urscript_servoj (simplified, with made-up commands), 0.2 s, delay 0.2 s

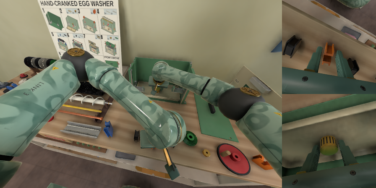R joints 95 2 -91 57 86 -85 85, 687 -3 29, 42 -1 -91, 1 100 -1, 44. L joints 109 5 -104 124 110 -97 163, 335 -13 38, 13 3 -99, -24 97 0, 32. Torso joints 218. Base. Head 11 45. Camera 200 15 454, 69 13 -71, 19 -98 0
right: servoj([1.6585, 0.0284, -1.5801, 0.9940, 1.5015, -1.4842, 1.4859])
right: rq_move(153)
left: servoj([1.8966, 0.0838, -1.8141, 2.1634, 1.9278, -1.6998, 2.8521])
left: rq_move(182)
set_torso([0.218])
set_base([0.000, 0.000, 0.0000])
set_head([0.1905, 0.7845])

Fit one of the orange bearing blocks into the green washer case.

right: servoj([1.6647, 0.0299, -1.5799, 1.0029, 1.5071, -1.4962, 1.4947])
right: rq_move(127)
left: servoj([1.8963, 0.0822, -1.8151, 2.1635, 1.9271, -1.6988, 2.8533])
left: rq_move(255)
set_base([0.000, 0.000, -0.0002])
